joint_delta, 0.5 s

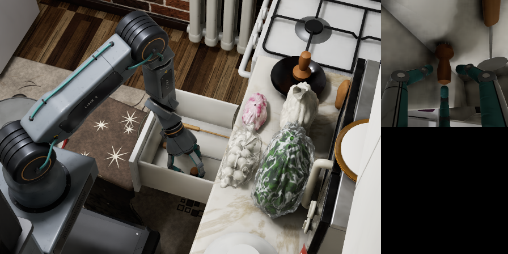R joints 33 62 117 -102 38 109, 331 -340 89, -27 -47 -84, 54 -80 27, 51, tips 0 -34 146, 29 17 146, -29 17 146. Torso joints 380. Camera -507 -623 1703, 51 18 -84, 32 -95 -1

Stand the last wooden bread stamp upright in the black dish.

R505517494476500522488t500509500i492495500m507496500
